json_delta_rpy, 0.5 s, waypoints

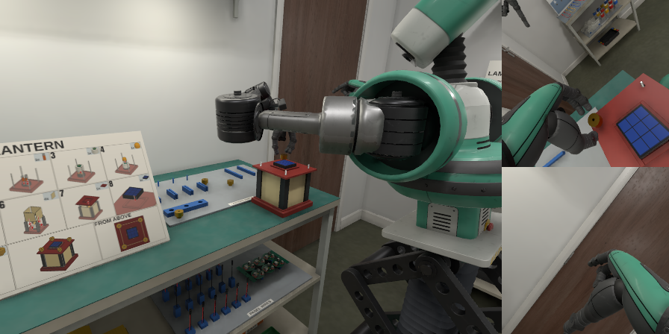R 564 -382 329, 65 0 -76, 76 -1 65, 72, tips 16 -12 123, 15 106 123, 6 44 74, -10 40 66, -21 39 59. L 507 22 173, 0 -1 -100, 10 100 -1, 36, tips 15 -21 124, 24 -72 125, 7 -73 125, -10 -40 66, -21 -39 59. Base. Camera -177 728 416, 73 -61 -30, -63 -78 4

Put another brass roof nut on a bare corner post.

{"right": {"position": {"x": -0.3, "y": 0.0, "z": 0.3}, "thumb": {"thumb_x": 0.0, "thumb_y": -0.1, "thumb_z": 0.1}, "middle": {"middle_x": 0.0, "middle_y": 0.0, "middle_z": -0.1}, "little": {"little_x": 0.2, "little_y": 0.1, "little_z": 0.0}}, "left": {"position": {"x": 66.9, "y": 40.7, "z": -17.6}, "rotation": {"roll": 0.0, "pitch": 0.2, "yaw": 14.7}, "thumb": {"thumb_x": -0.3, "thumb_y": 0.5, "thumb_z": 0.2}, "index": {"index_x": 0.0, "index_y": -0.1, "index_z": 0.0}, "middle": {"middle_x": 0.0, "middle_y": -0.6, "middle_z": 0.0}, "ring": {"ring_x": 0.0, "ring_y": 0.1, "ring_z": 0.0}, "little": {"little_x": 0.7, "little_y": -0.1, "little_z": -0.5}}}
